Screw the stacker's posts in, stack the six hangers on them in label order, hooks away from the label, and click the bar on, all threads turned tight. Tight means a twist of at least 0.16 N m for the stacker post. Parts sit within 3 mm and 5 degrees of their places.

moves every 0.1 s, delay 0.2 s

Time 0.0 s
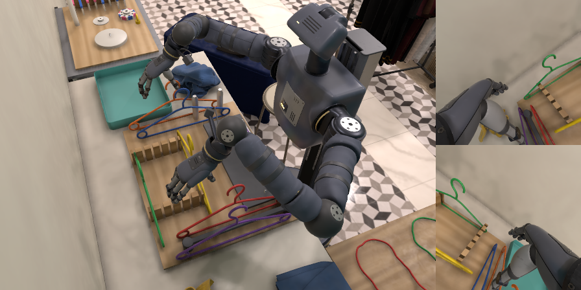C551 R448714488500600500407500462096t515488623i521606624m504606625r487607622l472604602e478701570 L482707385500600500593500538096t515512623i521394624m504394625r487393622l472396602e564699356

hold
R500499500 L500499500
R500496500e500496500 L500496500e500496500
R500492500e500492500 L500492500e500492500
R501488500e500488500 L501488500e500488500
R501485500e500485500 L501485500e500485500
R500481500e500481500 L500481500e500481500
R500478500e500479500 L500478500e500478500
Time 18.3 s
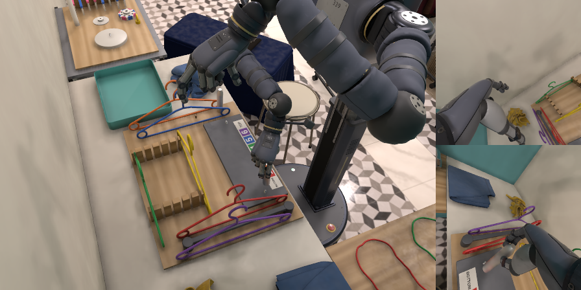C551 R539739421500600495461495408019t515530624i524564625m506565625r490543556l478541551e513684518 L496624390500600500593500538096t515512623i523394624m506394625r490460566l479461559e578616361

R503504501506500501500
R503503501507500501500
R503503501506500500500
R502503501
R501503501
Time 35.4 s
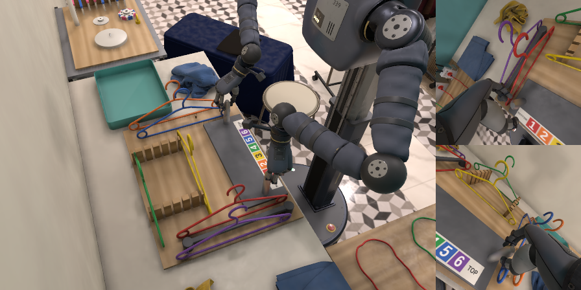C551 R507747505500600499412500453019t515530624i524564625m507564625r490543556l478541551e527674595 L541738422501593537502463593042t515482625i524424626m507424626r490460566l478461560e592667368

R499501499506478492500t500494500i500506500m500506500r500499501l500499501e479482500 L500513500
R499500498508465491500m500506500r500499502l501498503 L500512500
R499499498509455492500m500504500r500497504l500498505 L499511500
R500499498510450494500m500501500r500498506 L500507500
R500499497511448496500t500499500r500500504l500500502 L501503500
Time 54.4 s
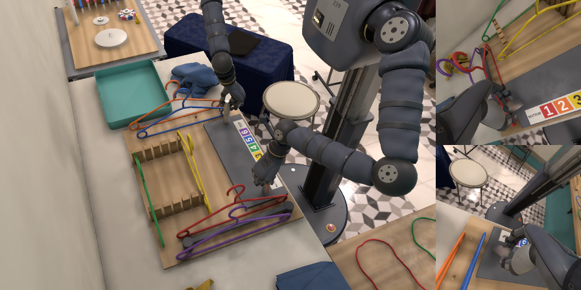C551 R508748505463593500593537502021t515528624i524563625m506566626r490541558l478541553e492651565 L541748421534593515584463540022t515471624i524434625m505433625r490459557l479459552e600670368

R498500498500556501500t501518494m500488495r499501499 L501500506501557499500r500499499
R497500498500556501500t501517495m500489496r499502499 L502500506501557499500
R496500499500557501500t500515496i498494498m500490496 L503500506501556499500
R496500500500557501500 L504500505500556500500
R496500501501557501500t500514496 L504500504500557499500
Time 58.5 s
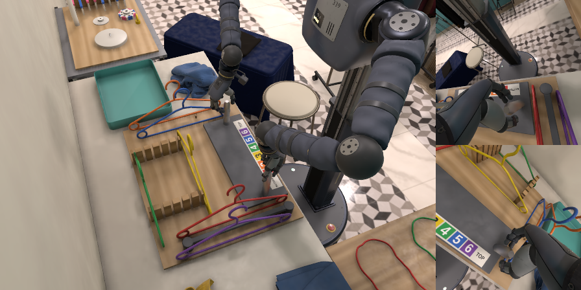C551 R507748505534592517418538458035t515522624i523572625m506572625r490540566l479539560e510667584 L541748422477593471442463428035t516478625i523428625m506429625r490460566l479461560e576653367

R504500499499441500500e484483490 L497500500500442500500e521508495
R504500500500441500500 L497500499500441500500
R503500501500441500500 L497499499500441500500
R503500501500441500500 L498500498500441500500
R503500502500441500500 L499500497500441500500
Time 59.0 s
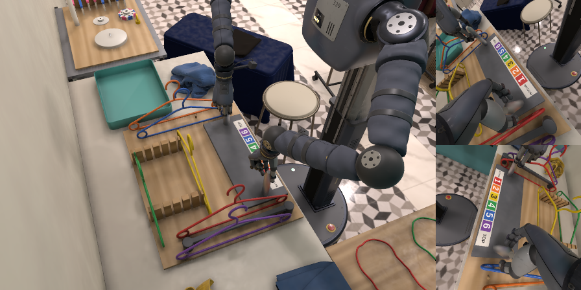C551 R507748505497593538508538408035t515522624i523572625m506572625r490540566l479539560e501658580 L541748422518593467545462419035t516478625i523428625m506429625r490460566l479461560e587657364

R503500502500441500500 L499500497500441500500e517514504
R502500503500441500500 L499500497500441500500
R500500504501441500500 L500500497500441500500
R500500504501441499500e489491479 L501500497500441500500e508518509
R500499503500441499500e489489479 L502500497499441500500
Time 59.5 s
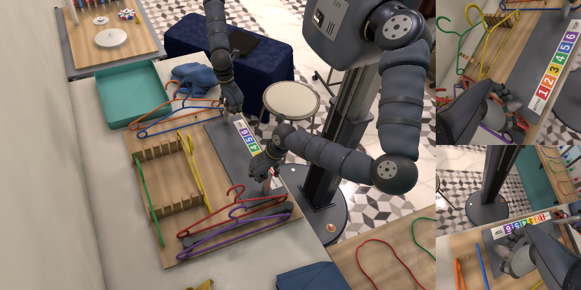C551 R507748505465592515585538463035t515522624i523572625m506572625r490540566l479539560e494653570 L541748422538593501593462501035t516478625i523428625m506429625r490460566l479461560e597665366

R499499503500443500500t500502500i500498500m500497500 L502500498499442500500t499496500i500503500m500502501
R499500503500456500500t500510500i500490500m500489500 L502500499500456500500t499489500i500511500m500510501
R499500502500474500500t501505500i500498500m500497499l500500499 L501500500500474500500t500493499i500503500m500502500
R499500500500488500500t500500501i500499500m500498500 L501500500500488500500t501485496i499507498m500506497r500500497l500500498
R500500500t500503499i500498499m500497499 Lt503476491i498511496m500510494
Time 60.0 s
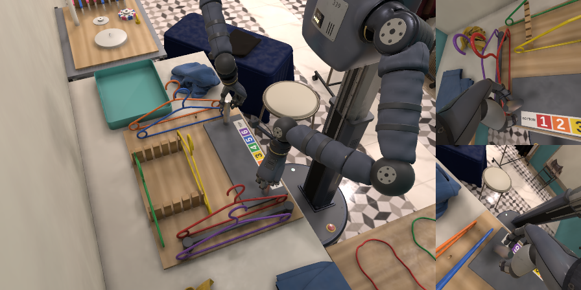C551 R507748505469593479577538552029t515525624i524569625m506569626r490540566l479539560e490648561 L541748421520593532549462579028t515474625i524431626m506431626r490460566l479461560e601675371

Rt501515496i499491498m500490497r500500498l500500499 Lt503475490i498514495m500513494r500500497l501500497
Rt502523493i499487497m499488496r500500497l501500497 Lt503477492i498514496m500514495r500500497
R500500500t502521493i499490497m499488495r500500497 Lr500500497l501499497
Rt502522493m499487495r500500497 Lr500500497
Rr500500497l501500497 Li498513496r500500497l500500498
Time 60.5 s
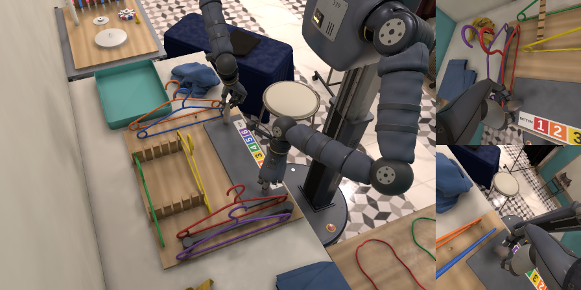C551 R507748505471593476571538560022t515528624i524564625m506566625r490540564l479539558e490648560 L541748421516593534540463584022t515469624i524434625m506432625r490460562l479461557e601676372

Rt502522493i498491498r500500497 L501499502r500500497l500500498
Rt503523492r500500497
Ri498490497m500486494r500501497l500500498 Lt503476491i498514496m499515494r499499498l500499498
R500500501l500501498 Lt503473489i498515495m499516493
Rt502523492
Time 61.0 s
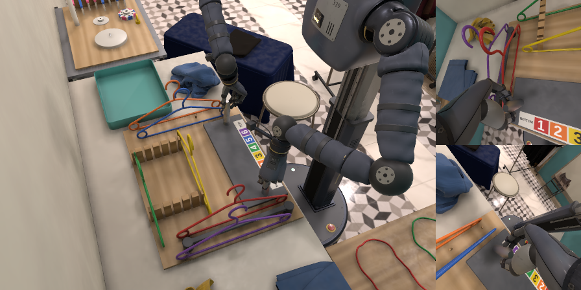C551 R507748505472593476571537560022t515528624i523564625m506566625r491540560l480539554e490648560 L541748421516593533540463584022t515469624i524434625m506432625r491460558l479460553e601676372

R501500500500509501500t502525491i499489496m499485494r499501498l500501499 L501499501501509499500r500499499l500499499
R501500499500530501500 L500499502501530499500e496487491
R502500498499549501500t503528490i498488496m499484493r499501499l500501499 L499499503501549499500
R501500497499556501500t503529489i498488496m500483493r500502499l500501499e508507518 L499499504501557499500r500498499
R500500497499557501500 L499499505501559500500
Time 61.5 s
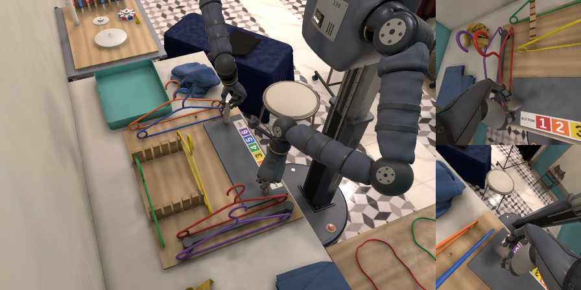C551 R507748505469593480577537552021t515528624i524563625m506566625r490541557l479540552e490649561 L541748421520593532548463579021t515469624i524434625m506432625r490459557l478459552e601674371

R499500497500558501500l500501500 L500499506501559500500
R499500497500558501500 L501499506501558499500e487482492
R498500498500558502500 L501499506501558499500e483481493
R497500499500557502500 L502499506501558499500e481483495
R497500499500557501500 L503499506501558499500e479485497
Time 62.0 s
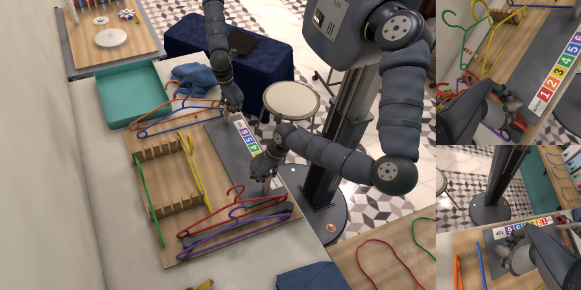C551 R507748505469593520580537452021t515528624i524563624m506566625r490543556l478542551e495653571 L541748422537593495592462490021t514469624i524434625m505432625r490457556l478459551e596665366

R496500500500558501500 L503499505500559499500e477485499
R496500501501558501500 L504499505500559499500e475486502
R496500502501558500500 L504499505500558499500
R497500503501558500500 L505499504500558499500
R497500504501558500500 L505499503500558499500
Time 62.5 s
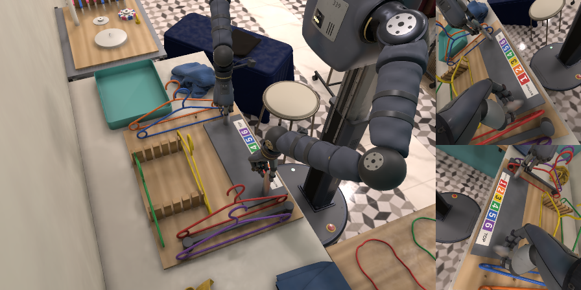C551 R507748505498593537508537407021t515528624i524563625m506566626r490543556l478542551e502658581 L541748421517592466545462419021t514470624i524435625m505432625r490457556l478459551e586656364

R498500504501558500500e512516503 L505499502500558499500
R498500504501554500500e509514499 L505499502500554499500
R499500504501543500500 L504499502499543499500t504471488i497512496m500514495
R500500504502529499500 L503499502499530499500
R500500504502514499500t508529489m499481492 L503498502499515500500
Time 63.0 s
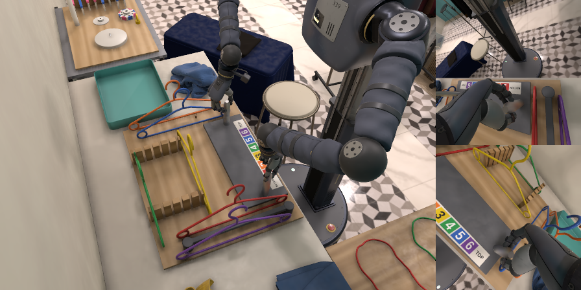C551 R507748505533593517419537454021t513528624i524563625m506567626r490543556l478542551e510667585 L541748421477593470445462425021t515471624i524436624m505434625r490457556l478459551e575652367

hold
Rt511529489 Lt499471488m501511495
hold
R500500503501506498500 L503499502499506499500
R500500505501520498500 L504499502499519499500t497471488e490495504
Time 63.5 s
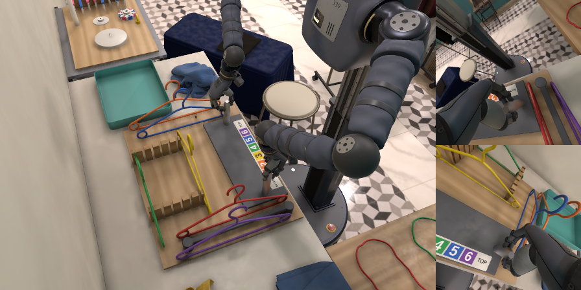C551 R507748505535593508410536477021t511529624i524562624m508567626r490543556l478542551e512669585 L541748422470593477427462443021t518471624i523435625m505435625r490457556l478459551e572651368

R501501506501531498500t512529488m497481491 L504499501499531500500
R501501506501536498500 L504499500499536500500
R501500506502536498500 L504499500499537500500
R502500505502535498500t514530489e504511493 L503499500499535500500t494470488
R502500503501529498500t509519495i498493498m499490496e502508494 L503499500499529500500t494482494i500508498m501506498
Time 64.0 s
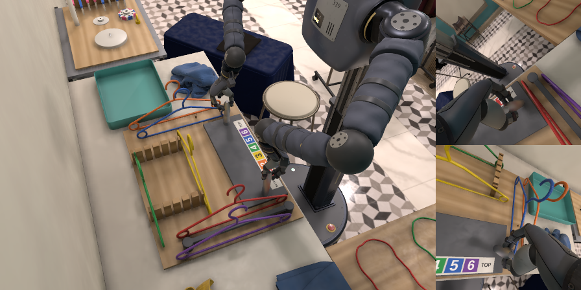C551 R506748505537593494408537511020t510528624i525561624m507566625r490543556l478542551e514673584 L541748422464593490411463473021t520471624i523435625m505436625r490457556l478459551e569649369

R502500500500516499500t501503500i499498500m501501501 L502499501499517500500t496497500i500501500m500501500
R501500498500506499500t500498500i500499500m501507502 Lt496502500i500499500m500498500
R500500498500501498500t500497500i500501500m501508502 Lt495503500i500497500m500496500
R500501498500499498500t501496500i500502500m501507501 L501500502499500501500t496503500i500496500m500494501
R501500499500498499500t502494500i500506500m500507500r500499501l500499501 L501500501499499501500t497506500i500494500m500493501r500501501l500501501
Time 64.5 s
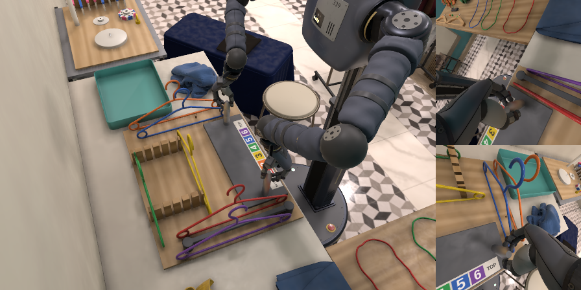C551 R507748506532593481420537547021t509528624i525564625m507563624r490543556l478542551e516676582 L542748422463593504408463509022t525472624i523434625m505437624r490457556l478459551e565647371

R502498499t505494500i499508500m500504500r500499502l500500503 L501497500499498500500t495506500r500501502l501502503
R501493500t504497500i499506500r500498506l500499504 L501492499t494504499i501498500m501496500r500502506l500502505
R500486500500500501500t503499500m499501500r500499504l501497504 L500486500500496499500t496501500i501499500m501498500r500501504
R500479500501500502500t502501500l501498505 L499480501500488498500t498499500l500500502
R501474499502499503500r500500502 L498475501500477497500r500502503l501500502e505487493
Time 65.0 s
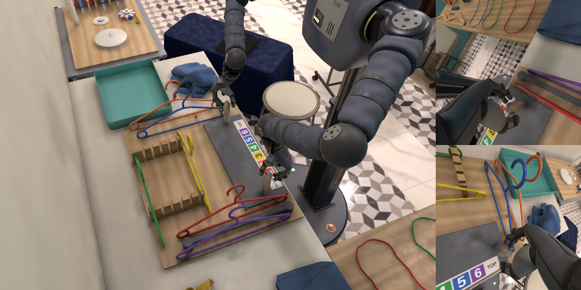C551 R507748506533592482420538546036t512520624i524571625m507572625r490542558l478541553e516676582 L542747422463593503408462508036t518480624i523428625m505429625r490458557l479460553e565646370

R501471499503499505500 L498471501501463494500r500502503e510487490
R501472499504498506500r500500502l500500502 L498471502503454493500r500501503e516490488
R501476499504498507500r500500502 L498476501503453493500l500500502e520493487
R502483499503499505500r500500502 L498483500503462495500r500499502e518496490
R501492499r500500502 L499492500502480497500l500500502
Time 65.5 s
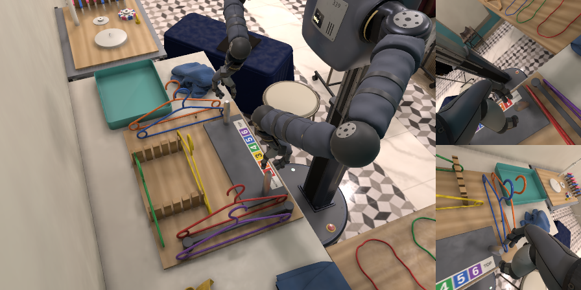C551 R507734506527595486417530546037t515521624i524572625m506573625r490541563l479539559e513674581 L542733422473595488413470461037t515479624i524427625m506427625r490461564l479461557e570641366

R500498500500499501500
Rr500499501
hold
hold
hold
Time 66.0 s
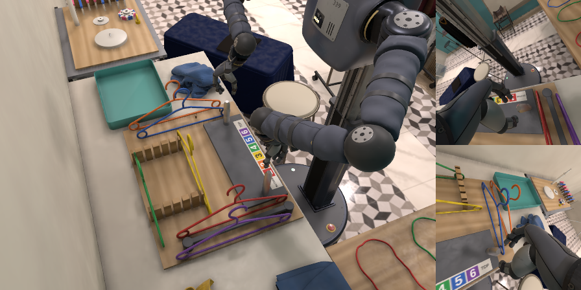C551 R507729506522597488414525545037t515521624i524572625m506573625r490541565l478539560e512674580 L542729422483597483430476432037t515479624i524427625m506427625r490460566l479461560e575640364

R501500499 L501501499
R501500500
hold
hold
hold
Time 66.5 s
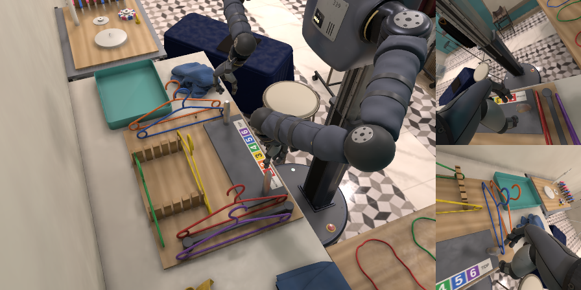C551 R507729506522597488414525545037t515521624i524572625m506573625r490540566l478539560e512674580 L542729422483597483430476433037t515479624i524427625m506427625r490460566l479461560e575640364

L494497495502493500500t500498500i500501500m500502500
L488493489504486499500t500495500i500509500m500504500
L481490482506478499500m500504500
L476487477508472499500t499496500i500504500m500504500
L473485474509468498500t499496500i500502500m500504500
